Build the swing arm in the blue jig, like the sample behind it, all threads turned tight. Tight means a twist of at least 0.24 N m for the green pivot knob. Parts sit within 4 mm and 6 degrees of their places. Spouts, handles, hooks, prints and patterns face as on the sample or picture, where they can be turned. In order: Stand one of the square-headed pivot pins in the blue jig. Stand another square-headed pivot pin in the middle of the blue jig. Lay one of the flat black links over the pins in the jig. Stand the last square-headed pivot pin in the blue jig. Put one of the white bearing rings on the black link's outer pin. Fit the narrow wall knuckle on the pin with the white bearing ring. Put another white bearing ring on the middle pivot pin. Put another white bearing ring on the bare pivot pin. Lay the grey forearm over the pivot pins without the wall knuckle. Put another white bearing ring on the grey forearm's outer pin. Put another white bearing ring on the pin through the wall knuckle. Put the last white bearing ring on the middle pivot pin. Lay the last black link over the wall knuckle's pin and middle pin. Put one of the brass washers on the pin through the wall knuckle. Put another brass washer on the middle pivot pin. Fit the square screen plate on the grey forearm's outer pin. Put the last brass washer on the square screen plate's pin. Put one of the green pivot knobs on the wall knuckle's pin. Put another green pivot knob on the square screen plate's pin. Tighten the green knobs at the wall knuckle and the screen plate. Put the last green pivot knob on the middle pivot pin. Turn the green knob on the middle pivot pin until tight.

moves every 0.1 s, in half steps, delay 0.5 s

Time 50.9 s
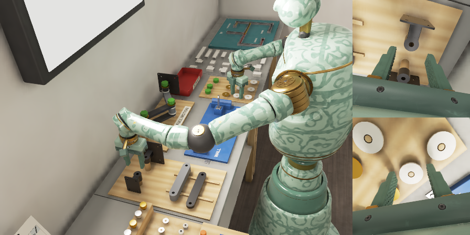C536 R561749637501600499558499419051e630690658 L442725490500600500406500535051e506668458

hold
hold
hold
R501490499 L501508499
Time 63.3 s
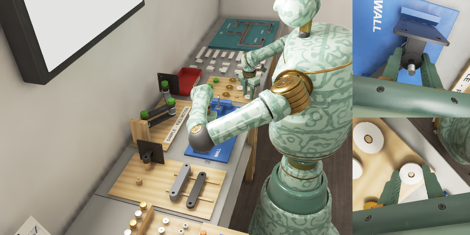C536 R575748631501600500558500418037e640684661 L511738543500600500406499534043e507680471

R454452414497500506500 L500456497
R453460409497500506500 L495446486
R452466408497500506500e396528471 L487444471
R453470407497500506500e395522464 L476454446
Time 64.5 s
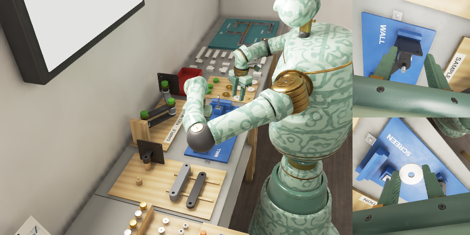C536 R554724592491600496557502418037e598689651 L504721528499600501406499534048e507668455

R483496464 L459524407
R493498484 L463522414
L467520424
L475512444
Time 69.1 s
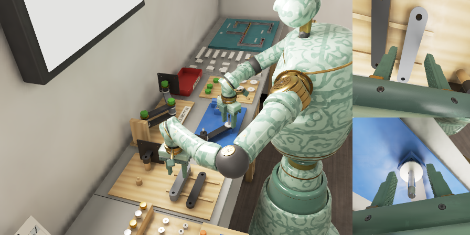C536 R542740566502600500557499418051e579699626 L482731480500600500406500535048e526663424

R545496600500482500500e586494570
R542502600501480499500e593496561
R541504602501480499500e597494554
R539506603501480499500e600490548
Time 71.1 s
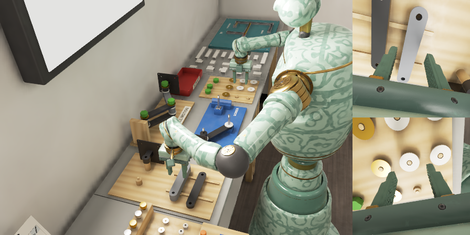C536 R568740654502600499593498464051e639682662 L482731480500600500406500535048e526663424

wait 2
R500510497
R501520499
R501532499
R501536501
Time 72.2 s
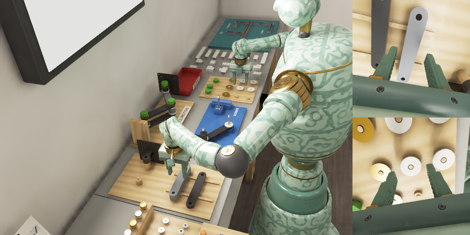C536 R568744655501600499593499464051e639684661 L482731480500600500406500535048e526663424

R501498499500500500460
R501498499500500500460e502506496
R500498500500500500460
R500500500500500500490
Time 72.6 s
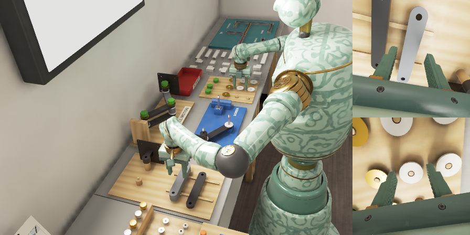C536 R568749655501600499593499464051e639686659 L482731480500600500406500535048e526663424

R500500500500500500490
R501500499500500500490
hold
hold
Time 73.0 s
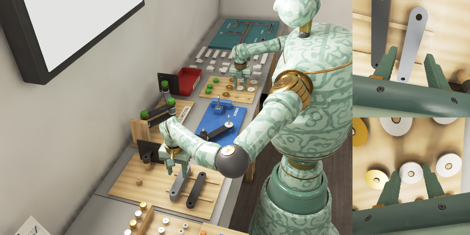C536 R568749655501600500593499464038e639687659 L482731480500600500406500535048e526663424

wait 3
R500488500 L500508500
R500474497 L500520500
R495456491 L501538499
R488444481497500503500 L500552497
R474434461497500506500 L501556499
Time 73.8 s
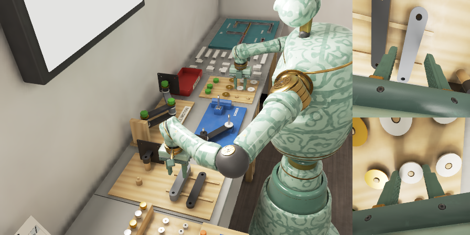C536 R568749655501600500593499464038e639687659 L482731480500600500406500535048e526663424

R464434441497500506500 L500552500
R453440426497500506500 L500540500
R449448419496500507500 L500528497
R446456416496500507500 L500512500
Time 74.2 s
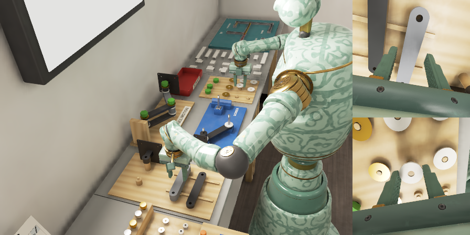C536 R567742653501600500593499464038e639685660 L482737480500600500406500535048e526664425

R446460414497500508500e421516486 L501504499500502500460
R446466414498500507500e417516482 L500500500500502500460
R445470412496500507500e414512476 L500500500500500500460
R445472412496500507500e414506473 L500498500500500500490
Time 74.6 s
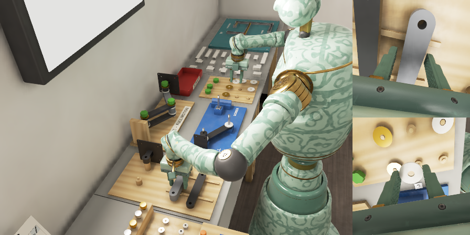C536 R559730641496600498593502464038e632683662 L482747480500600500406500535048e525669427

R445474412496500507500e415504468 L500498500500500500490
R449478419498500507500e420504465 L501498499500500500490
R454484428497500506500
R466490447497500506500
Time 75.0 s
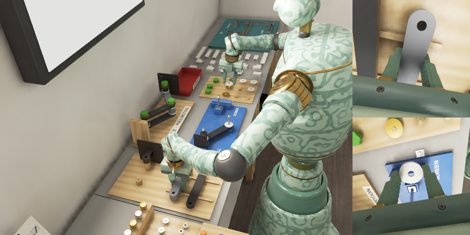C536 R548722623491600496593506464038e616686659 L482748480500600500407500536032e525670427

R478494465 L501498501
R492496483
hold
hold
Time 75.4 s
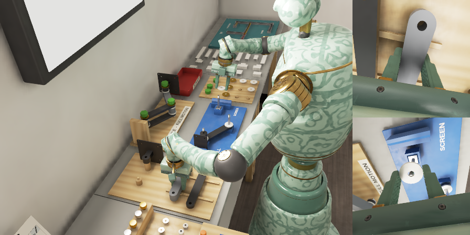C536 R536717606487599494593510463038e598687653 L482748480500600500407500536032e525670427

hold
hold
hold
hold
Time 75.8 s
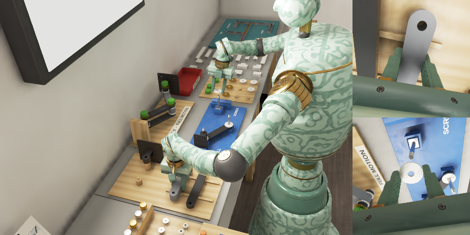C536 R532716599485599493592511463038e590687649 L482748480500600500407500536032e525670427

hold
hold
R501500501
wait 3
R503508509
R505518514
R507524516
R507526510
R504524504
R501520501e509520489
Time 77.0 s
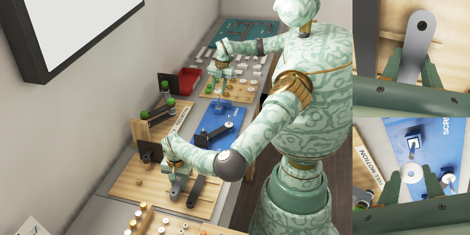C536 R532717600485599493592511463038e591687649 L482748480500600500407500536032e525670427

R501518499
R503516500
R504516502
R503514503
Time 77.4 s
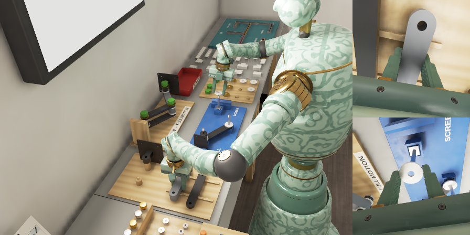C536 R533722602486599493592511463038e594690649 L482748480500600500407500536032e525670427

R503512500
R500508500501500499500
R499510499505500490500
R499512499509500480500
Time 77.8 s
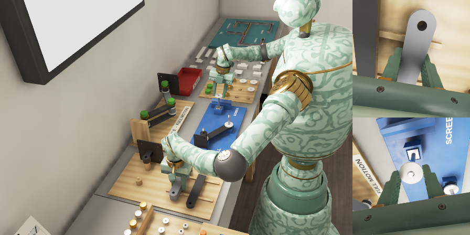C536 R534726602485599493592511463038e596694647 L482748480500600500407500536032e525670427

R499522499509500478500
R499530499509500480500
R500534500
R501534501
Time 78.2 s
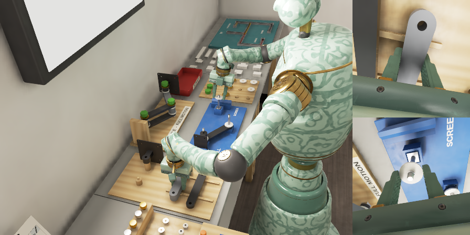C536 R534728603487599493593510463038e597695647 L482748480500600500407500536032e525670427

R503536500500500500500e513530485
R501534499e512528483
R500526500
R500514500
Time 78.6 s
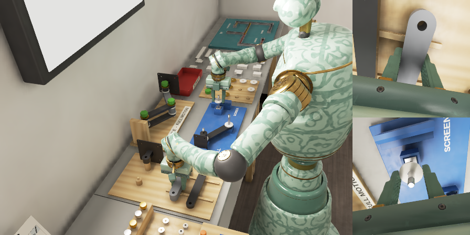C536 R533733602501600499593499464038e590693644 L482748480500600500407500536032e525670427

R503506500
hold
hold
R500500500
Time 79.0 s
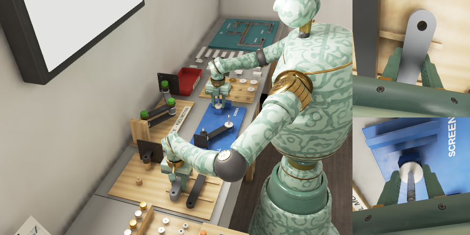C536 R533741602502600500593498464038e592697641 L482748480500600500407500536032e525670427

R500500500500500500513 L500496500
L500486500
L501470501
L504454504501496501500
L508440514501494501500
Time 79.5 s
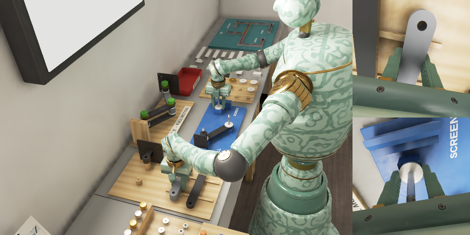C536 R534742602501600500593499464038e593699641 L482748480500600500407500536032e525670427

R501488501 L519428532500490503500
R503478503 L532424555499486501500
R508470509500496500500 L543432575499482501500
R519470518500490500500 L550442588501482501500
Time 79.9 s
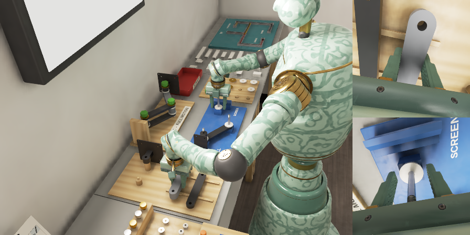C536 R533742602501600500593499464051e593699641 L482744480500600500406500535032e525669427

R540474537500484500500 L554452595501484501500
R559480557500480500500e564488544 L555460596501484501500
R570492569500476500500e584494545 L557468598500484503500
R574500573500474500500e594492541 L558472599500482503500
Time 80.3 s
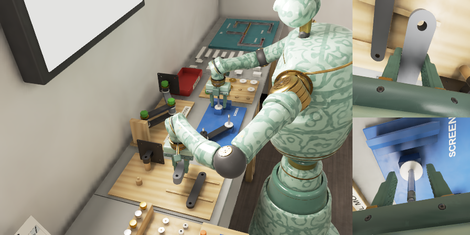C536 R534739603501600500593499464051e592697642 L487730488498600499404498527032e525665426

R577506573499474499500e598490537 L558478599500482503500
R577508573499476499500e601484531 L558480599503484503500
R577510573501476499500e601478526 L559484598503484503500
R576510574501474499500e601470523 L558486599503482503500
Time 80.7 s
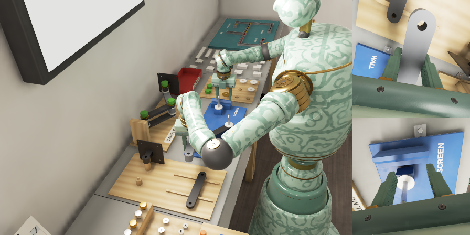C536 R543734611501600500597499475051e599694649 L498721508496600499401497515032e517666436

R576514572500474500500 L558490599500482503500
R573516571500476500500 L558492599500484503500
R569512567501478499500 L558494599503484503500
R563510558501478499500 L558498596503484503500
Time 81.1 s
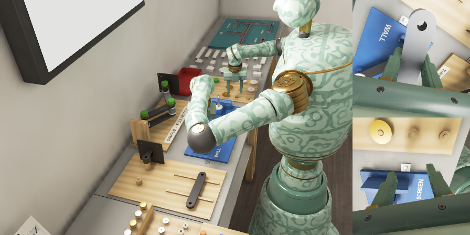C536 R558736627501600499600499494051e619692656 L509717528494600499400494503032e507666454

R547506541500484500500 L554502592503484503500
R528504526500490500500 L548504583501486501500
R512500513 L536504562501488501500e521506569
L521502540503492500500e514508541
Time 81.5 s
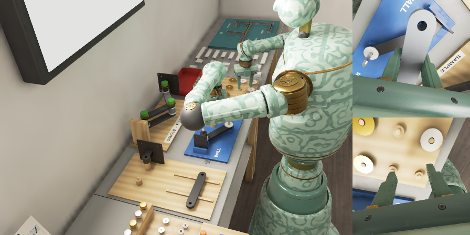C536 R574738642501600500599499511051e640684661 L521716549492600498401491491032e501663479

L509500519
hold
L500498500
R501500499
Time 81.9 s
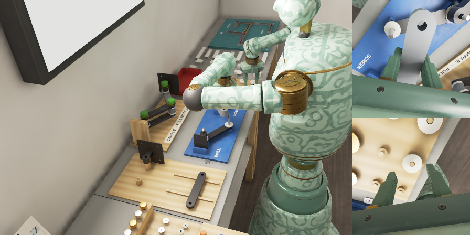C536 R582740650501600500598499522051e651672663 L532716568490599497403489480032e504660503

hold
hold
hold
hold
hold
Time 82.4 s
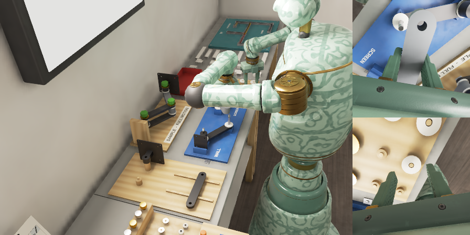C536 R582739650501600500598499522051e651671663 L534717571490599498403490478032e506661509

L501498499
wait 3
L505500509
L512502519
L518506527
L519508529
L516510523
L511512514
L507514507
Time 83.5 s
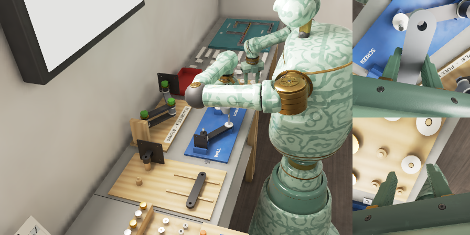C536 R582739650501600500598499522051e651671663 L534717572490599498403490478032e506661509

L501516501
L500516500
L500514500501502501500
L503512500
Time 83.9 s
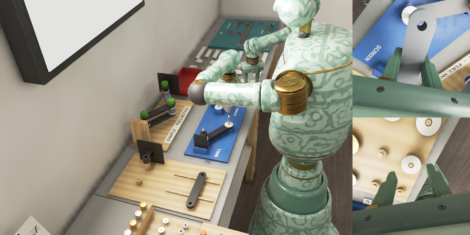C536 R582740650501600500598499522051e651671663 L537719577490599497403490478032e509662515

L503512500500502500500
L501514499
L501512499
L501506499
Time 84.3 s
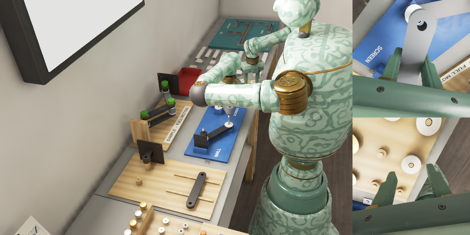C536 R582740650501600500598499522051e651671663 L538723578490599497403490478032e510665516

hold
hold
R501508499 L503504500500498500500
R501520499 L503510500
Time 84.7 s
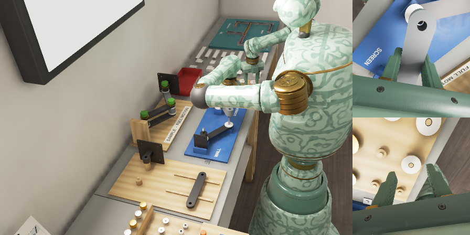C536 R582740650501600500598499522051e651671663 L538726578490599498403490479032e511667516

R500532500 L503510500e504516496
R500536500 L500508500501498499500
R501532499e503528489 L499508499503498494500
R501524499 L499512499503500489500
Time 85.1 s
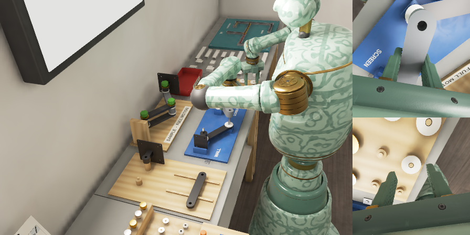C536 R582740650501600500598499522051e651671663 L538727578490599497403490479032e511668516

L499520499503500486500
R500502500500500500460 L500528500505500487500
R501498499500500500460 L500534500
R501498499500500500463 L500532500
